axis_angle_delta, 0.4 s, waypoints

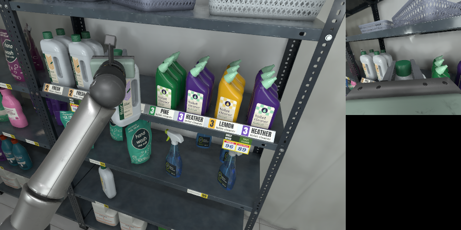R 414 -172 1040, 90 43 8, 43 -90 -1, 35. Base. Camera -148 -537 1240, 80 25 -54, 32 -95 3

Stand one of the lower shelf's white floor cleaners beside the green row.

position: 5.9 0.4 4.7; rotation: 0.00 -0.06 -1.00 13.8; gripper: 2.5
base: 0.0 0.0 0.0
